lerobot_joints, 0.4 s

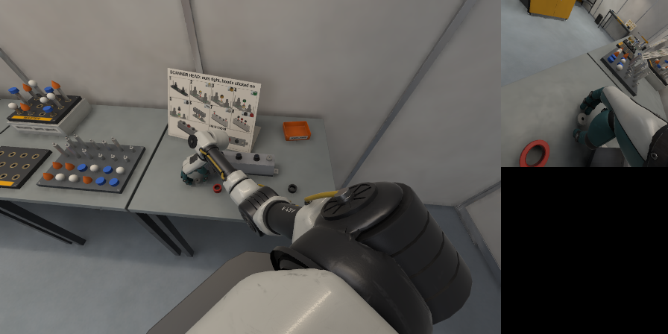R joints 29 7 67 39 -78 -63, 542 -195 834, 0 0 -100, 52 85 0, 39, tips 15 19 124, 23 75 125, 6 71 125, -10 41 61, -21 39 57. Torso joints 445. Base. Head -41 53. Camera 48 -52 1539, 45 -40 -80, -66 -75 0
{"j1.pos": 28.9, "j2.pos": 6.8, "j3.pos": 66.5, "j4.pos": 38.5, "j5.pos": -77.9, "j6.pos": -63.0, "grip.pos": 41, "thumb_x.pos": 15.5, "thumb_y.pos": 18.7, "thumb_z.pos": 123.8, "index_x.pos": 23.1, "index_y.pos": 74.8, "index_z.pos": 124.9, "middle_x.pos": 5.9, "middle_y.pos": 70.6, "middle_z.pos": 124.7, "ring_x.pos": -9.9, "ring_y.pos": 40.6, "ring_z.pos": 61.4, "little_x.pos": -21.3, "little_y.pos": 38.7, "little_z.pos": 57.2, "t1.pos": 444.7, "forward.pos": 0.0, "left.pos": 0.0, "turn_left.pos": 0.0, "pan.pos": -41.2, "tilt.pos": 52.8}

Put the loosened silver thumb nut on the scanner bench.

{"j1.pos": 22.0, "j2.pos": 7.7, "j3.pos": 85.1, "j4.pos": 32.4, "j5.pos": -79.8, "j6.pos": -42.7, "grip.pos": 16, "thumb_x.pos": 15.5, "thumb_y.pos": 31.3, "thumb_z.pos": 122.3, "index_x.pos": 23.7, "index_y.pos": 68.3, "index_z.pos": 124.8, "middle_x.pos": 5.8, "middle_y.pos": 67.4, "middle_z.pos": 124.1, "ring_x.pos": -9.8, "ring_y.pos": 40.5, "ring_z.pos": 63.2, "little_x.pos": -20.8, "little_y.pos": 39.6, "little_z.pos": 57.7, "t1.pos": 444.7, "forward.pos": 0.0, "left.pos": -0.2, "turn_left.pos": 0.0, "pan.pos": -41.2, "tilt.pos": 52.7}
